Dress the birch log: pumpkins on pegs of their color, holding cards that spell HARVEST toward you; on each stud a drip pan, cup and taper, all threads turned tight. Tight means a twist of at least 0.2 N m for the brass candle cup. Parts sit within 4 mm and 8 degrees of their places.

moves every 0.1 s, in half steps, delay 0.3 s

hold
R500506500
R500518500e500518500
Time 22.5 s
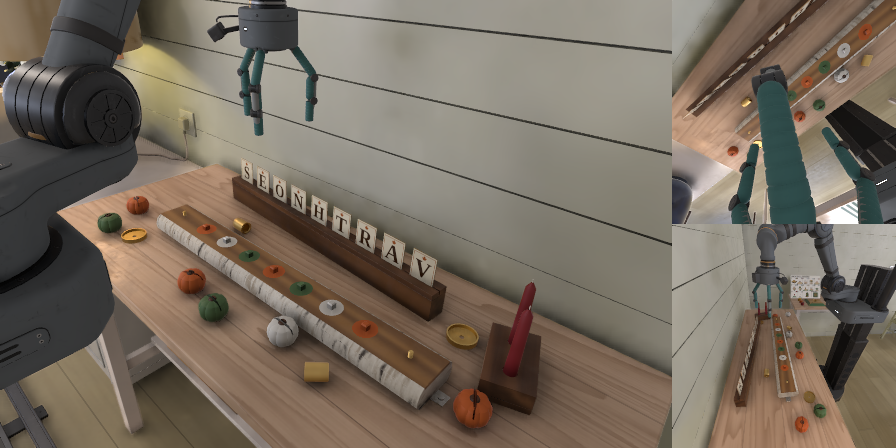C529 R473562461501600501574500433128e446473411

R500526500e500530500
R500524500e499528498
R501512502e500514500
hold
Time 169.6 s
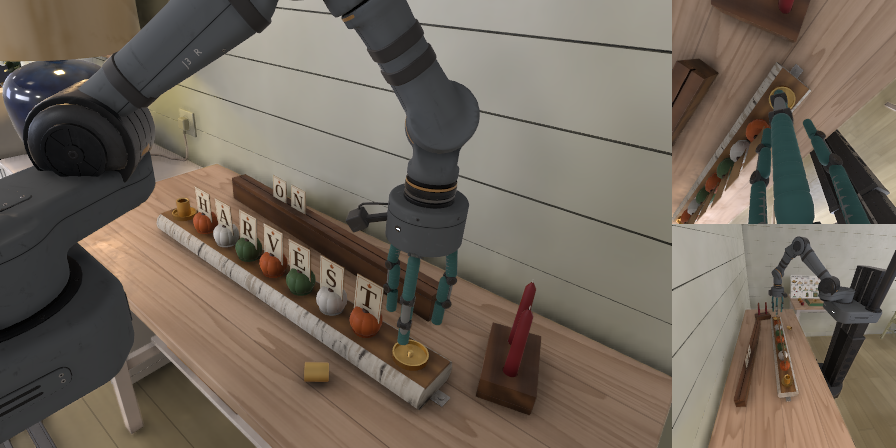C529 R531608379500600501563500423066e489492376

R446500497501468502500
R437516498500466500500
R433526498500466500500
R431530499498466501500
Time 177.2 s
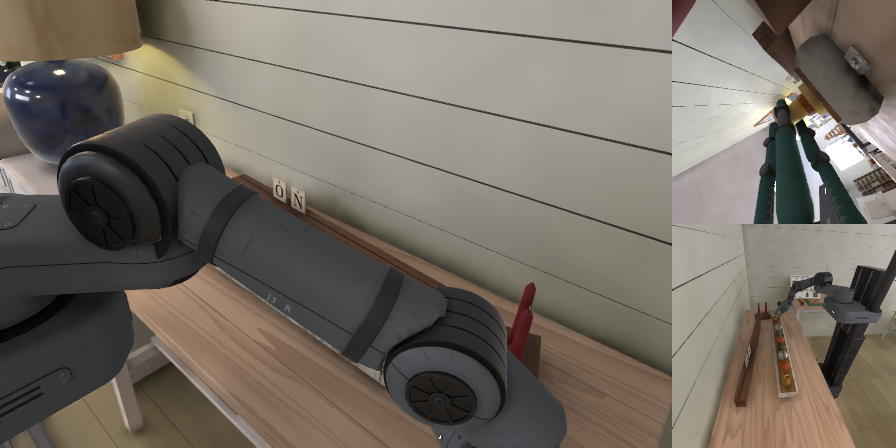C529 R533616378471500596501600501034e524567318

R499504498
hold
hold
R499500498500498500510
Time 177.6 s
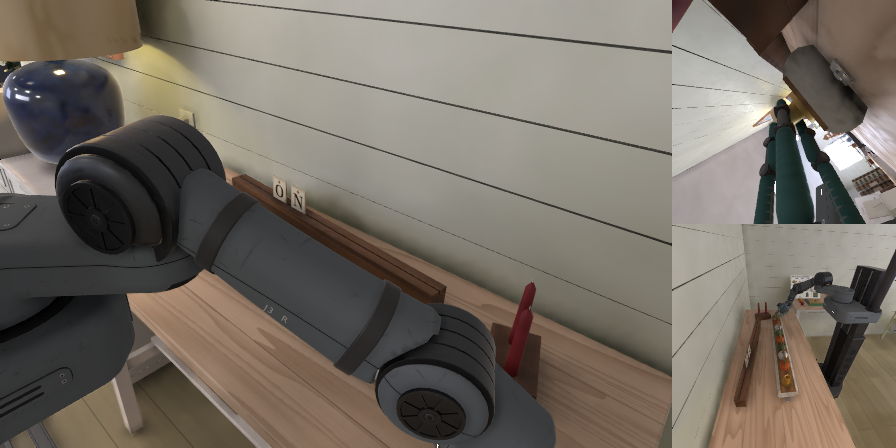C529 R533619378470500595501600501034e523571318

R499498498
R499498498500500500500
hold
hold
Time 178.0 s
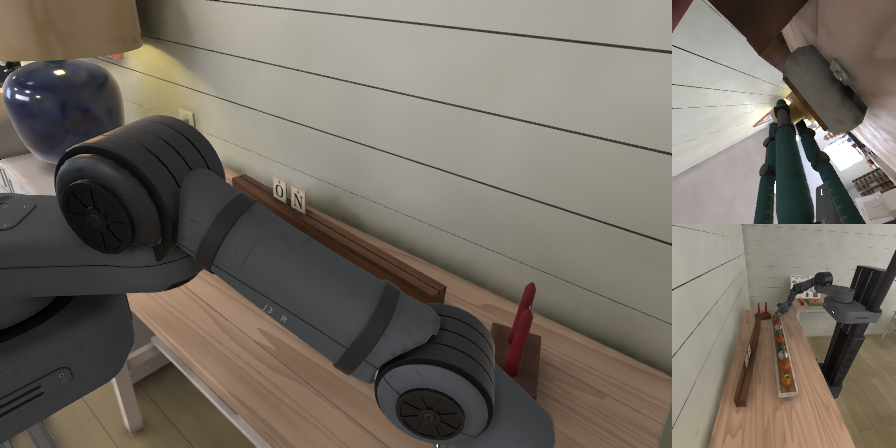C529 R533619378470500595501600501036e523571318

hold
hold
R501498502492500498510
R501498502481500494500
R499498503472500490500
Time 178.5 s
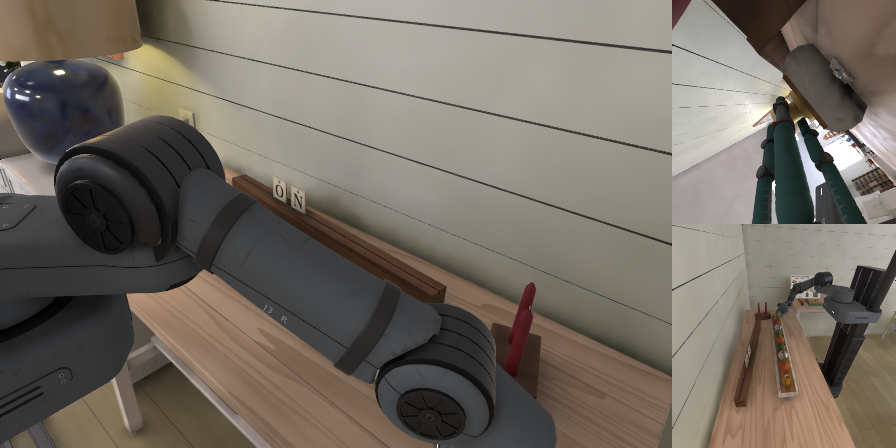C529 R533619378470500595501600501044e523571318

R498496501467500490500
R498496501465500490500
R498498501465498490500
R498498501465498490500
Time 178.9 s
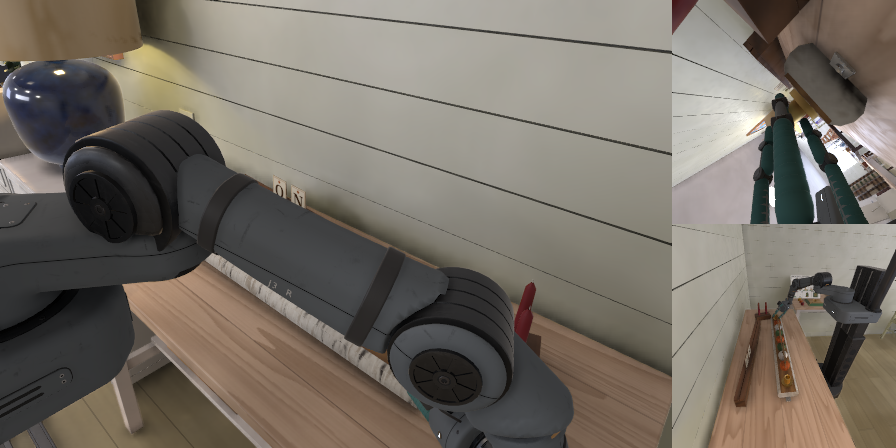C529 R533619378471513595505599488054e525559319

R498500501465498490500
R499500503466498491500
R499500503466498491500
R499500503465500490500
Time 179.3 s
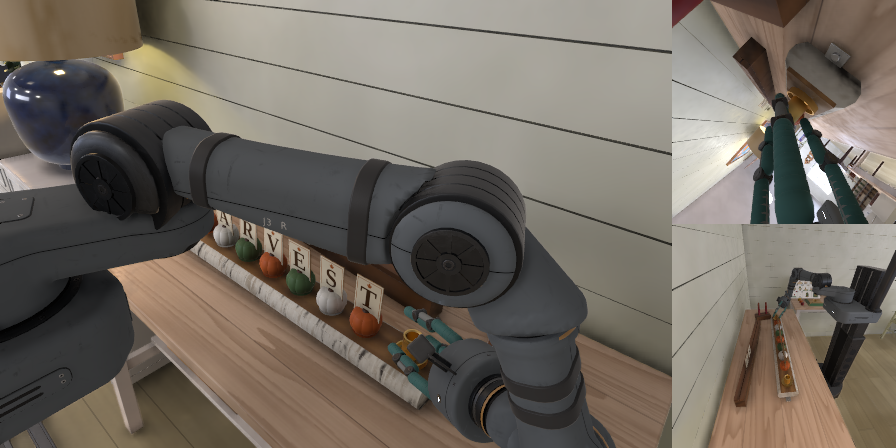C529 R533618378474540588513592462054e524538325

R498502501465500490500
R498502501465498490500
R500504500465498490500e460452560
R499504503465500490500
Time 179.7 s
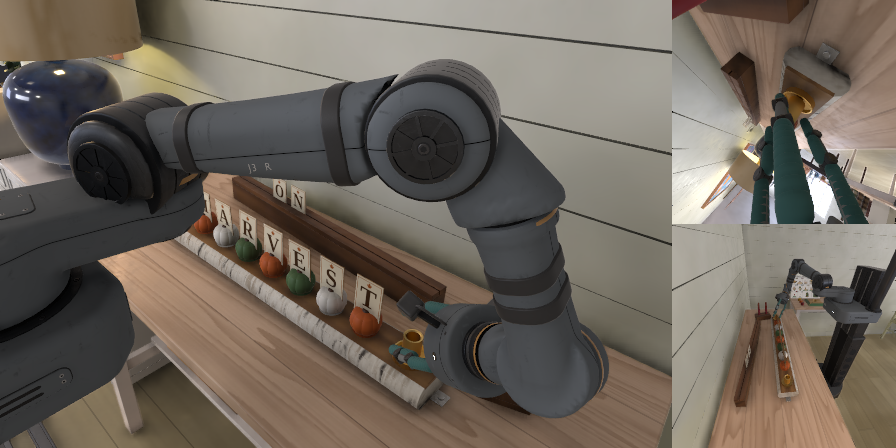C529 R533618379477561576518579442054e518522336

R499504503466500491500
R498504501466498491500
R499506498465498490500
R499506498465500490500
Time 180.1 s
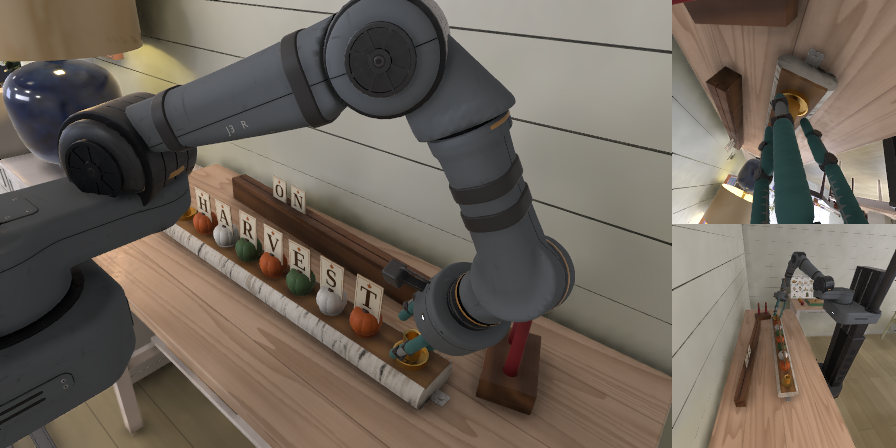C529 R533619379484583554525556421054e510511348

R498508501465500490500
R498508501465500490500
R500508500466500491492
R502504499468500492500
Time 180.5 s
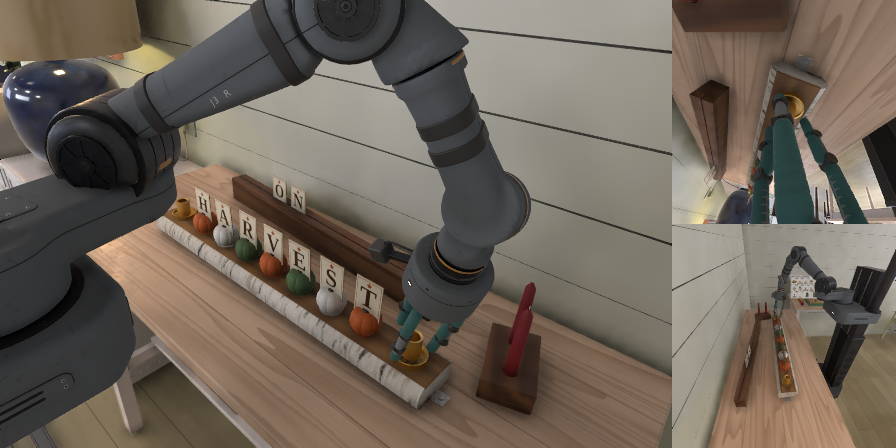C529 R533620379491595531528532409054e503504361

R500504500476500493500
R500504500486500496500
hold
hold
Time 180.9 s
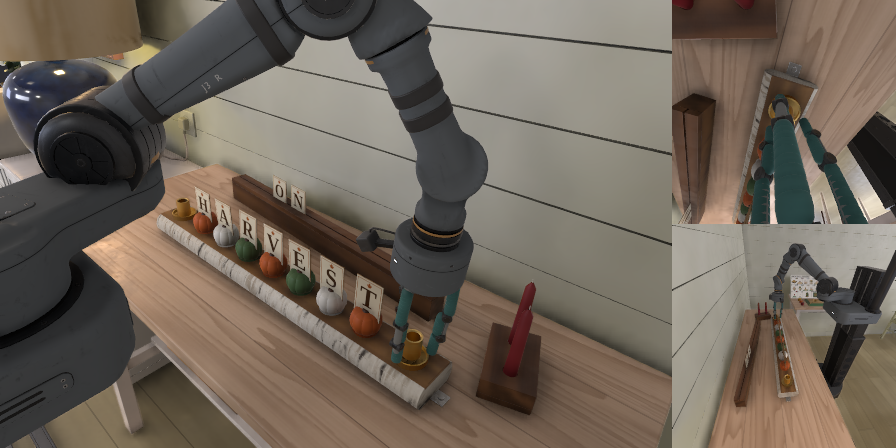C529 R533621379498600506529506405049e497501373

R499500498
hold
hold
hold
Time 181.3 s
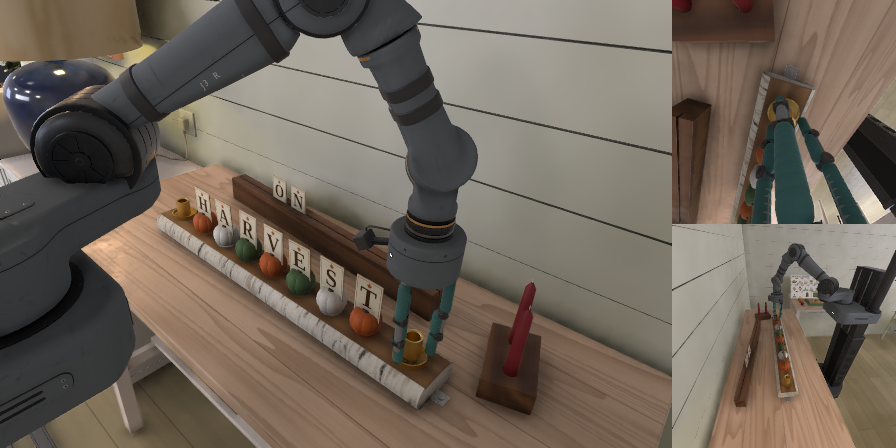C529 R533621379500600500530500404046e496501376

R503500501500500500474
R505498502
R505498502
hold
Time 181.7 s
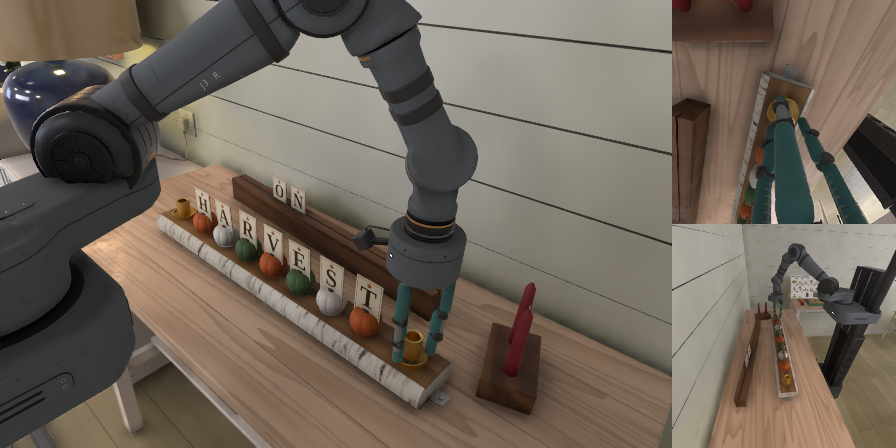C529 R533621379500600500530500404046e496501376

hold
hold
hold
hold
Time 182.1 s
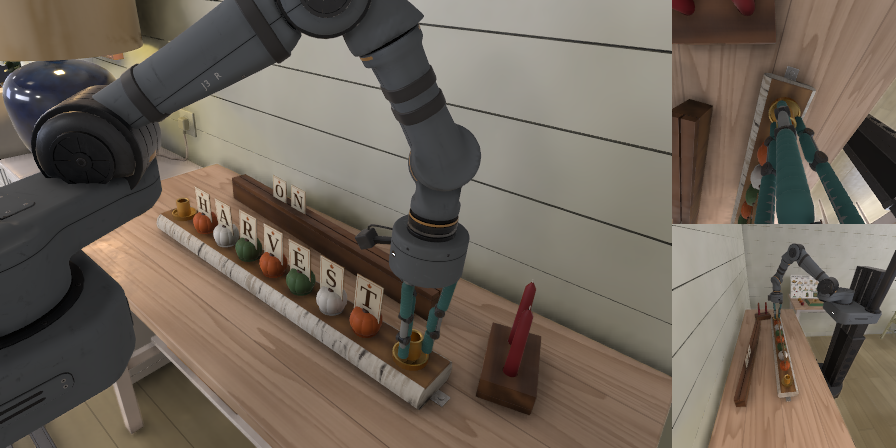C529 R534621379500600500530500404029e497501376

R500500500500546500500
R500500500500592500500
R500500500498608501500
R500500500498608501500
